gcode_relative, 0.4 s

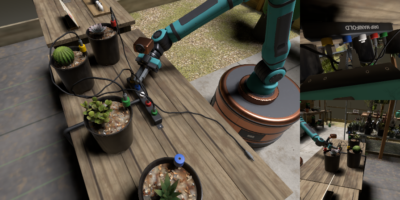R 925 -110 89, 79 45 -42, -50 87 0, 12. Camera 1135 459 685, -27 -57 -78, -90 44 -1

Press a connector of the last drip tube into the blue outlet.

G91 G1 X0.2 Y0.5 Z-11.2 A0.0 B0.0 C0.0 S0.0
